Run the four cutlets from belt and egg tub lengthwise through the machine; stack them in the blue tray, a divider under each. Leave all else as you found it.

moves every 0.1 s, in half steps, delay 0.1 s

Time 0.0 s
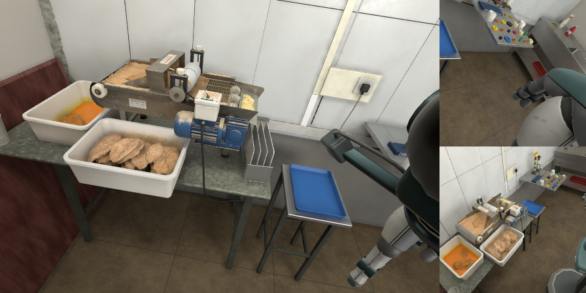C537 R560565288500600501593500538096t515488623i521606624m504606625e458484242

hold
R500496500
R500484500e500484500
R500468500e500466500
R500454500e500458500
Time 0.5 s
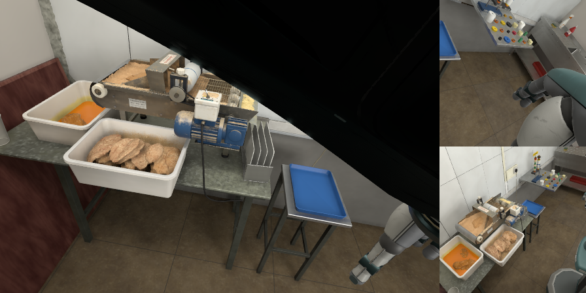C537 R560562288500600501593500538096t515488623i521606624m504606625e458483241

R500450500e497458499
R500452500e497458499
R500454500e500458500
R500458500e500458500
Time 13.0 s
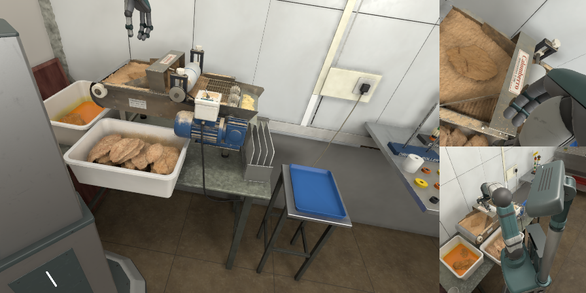C537 R439552459490595470545531584030t515524624i521569625m504570626e388460382

R534506469496508501500
R552510453494512502500
R571512436492516503500
R588514422492518503500
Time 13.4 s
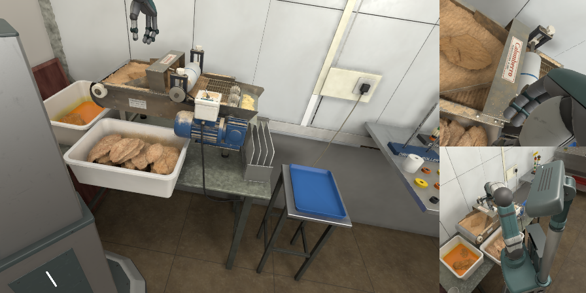C537 R446554453487594469550534580030t515524624i521569625m504570626e389461381

R597516412491520505500
R601518407491522505500
R600524407491520505500
R593528412494518506500
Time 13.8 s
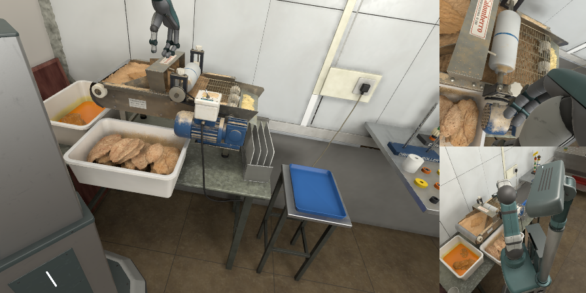C537 R465557435478591466560540570030t515524624i521569625m504570626e398462380

R578528425495514504500
R562526441497510503500
R541520459
R525514475498502501500
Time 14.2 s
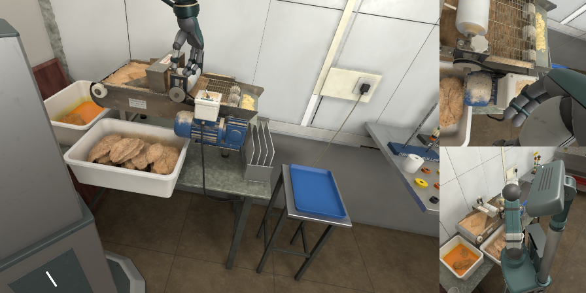C537 R481563420471589465565545561030t515524624i521569625m504570626e409467380

R513506487
hold
hold
hold
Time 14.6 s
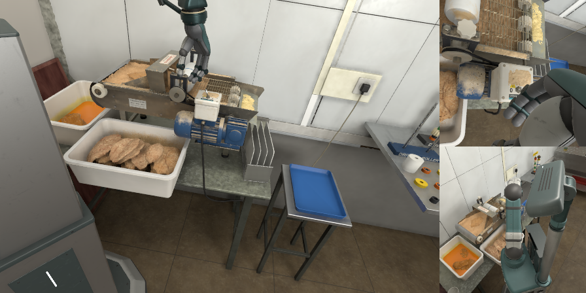C537 R484565416470589465566546560030t515524624i521569625m504570626e411468380

R501502502498496501500
R504504505497490503500
R506506513494482506500
R510510518491472510500
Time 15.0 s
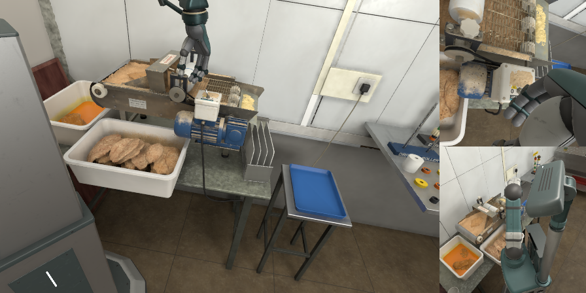C537 R485565417471588462562548562030t515524624i521569625m504570626e412468380

R513514525489460512500
R516516528488454515500
R516518528489452516500
R513522525491454516500
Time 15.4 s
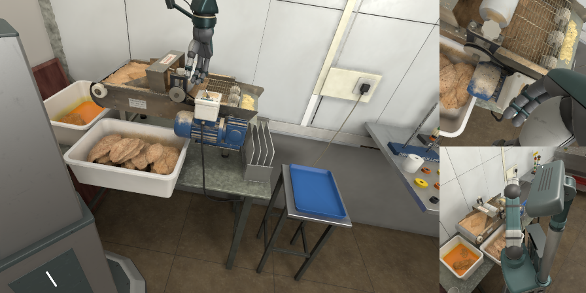C537 R488568422476581447536558573030t515524624i521569625m504570626e420475386

R508530518494466513500
R506536511496480508500
R504532505499490504500
R504524501
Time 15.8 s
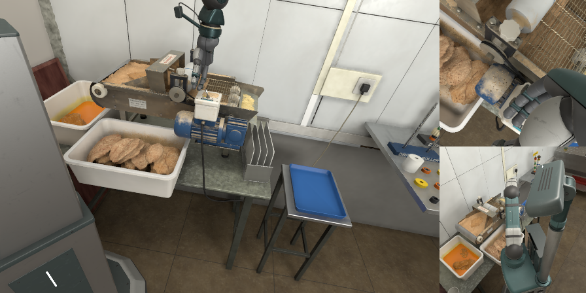C537 R490574425483577439513564576030t515524624i521569625m504570626e427483392

R516510492500502500500
R531496485500506500500
R538490481500508500500
R540488482500508500500
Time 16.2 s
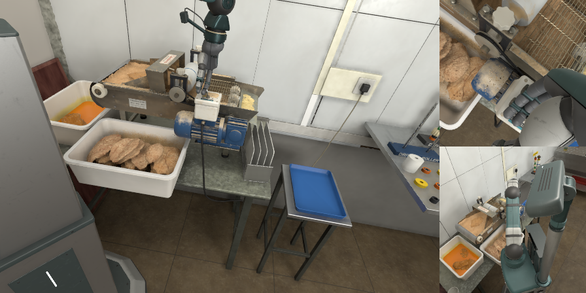C537 R495576423481577439515564575030t515524624i521569625m504570626e430487393

R532480489500506500500m500499499
R534474495m499498499
R554490498501506497500m498498499
R559512507m499500500
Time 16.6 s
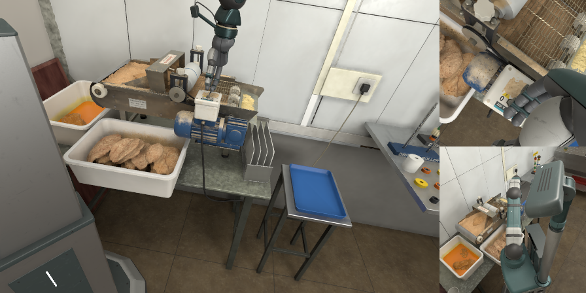C537 R502571421479577439517564575030t515524624i521569625m505569625e434490392

R535528511
R511536507
R500524500
hold
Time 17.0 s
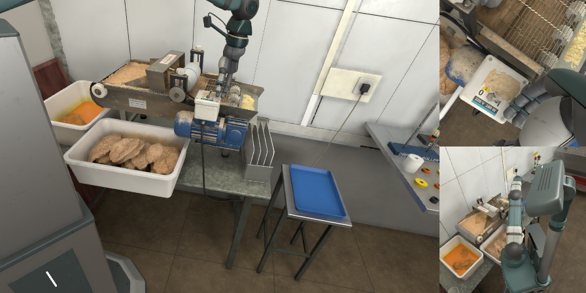C537 R509578423478577440518564575030t515524624i521569625m504569625e440500394

hold
hold
hold
hold
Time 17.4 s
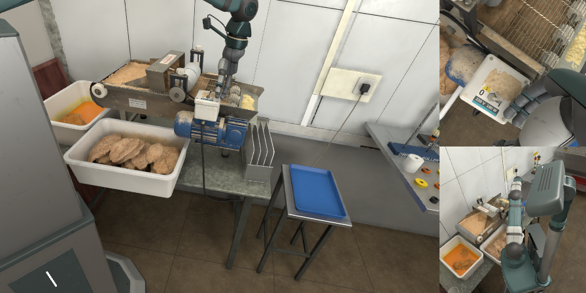C537 R509578423478577440518564575030t515524624i521569625m504569625e440500394

hold
hold
hold
hold
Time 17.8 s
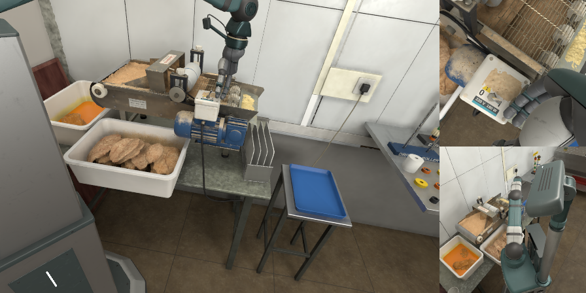C537 R509578423478577440519564575030t515524624i521569625m504569625e440500394

hold
hold
hold
hold
